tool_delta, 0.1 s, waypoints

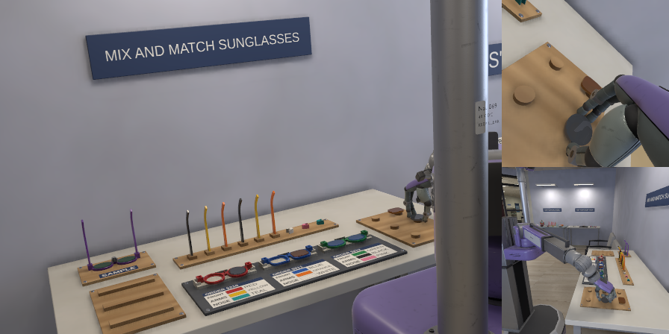R 429 514 1413, 0 100 1, -41 -1 91, 38, tips 15 19 122, 24 72 123, 6 72 123, -8 31 78, -18 32 69. Base. Camera 534, -2 22 97, 99 10 0

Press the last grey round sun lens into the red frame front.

R503500484501500500483t501515497i499492499m499492498r500499495l502499495 B500500500
